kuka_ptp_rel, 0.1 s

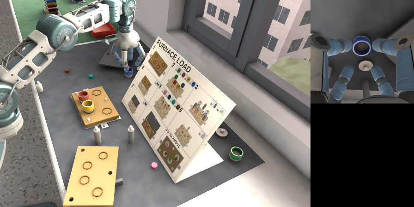R joints -26 -8 56 37 -5 81 -28, 663 387 77, 8 7 -99, 39 92 10, 56, tips 0 -37 157, 37 0 157, 0 38 157, -37 0 157. Torso joints 585. Base. Camera 497 -582 667, 23 73 -64, 97 -25 6

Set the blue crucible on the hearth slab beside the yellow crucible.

PTP_REL {A1 0.45, A2 -0.76, A3 -0.26, A4 2.11, A5 0.98, A6 -1.84, A7 -0.69}
GRIP(56.2)
